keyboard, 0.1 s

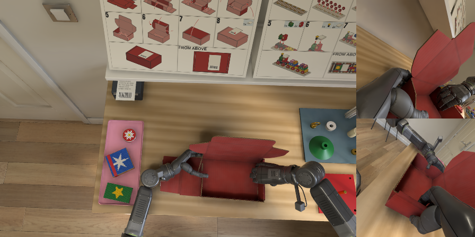R 305 1132 145, -1 100 1, -99 -1 16, 3, tips 14 37 123, 17 54 123, 4 56 123, -12 57 121, -27 59 109. L 104 1107 206, 97 10 -24, -24 5 -97, 72, tips 16 -4 125, 20 -92 125, 4 -91 125, -13 -88 121, -28 -88 109. Base. Camera 1163, -1 94 33, 100 1 0

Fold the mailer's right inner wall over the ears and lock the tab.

R> f2 l1 x3
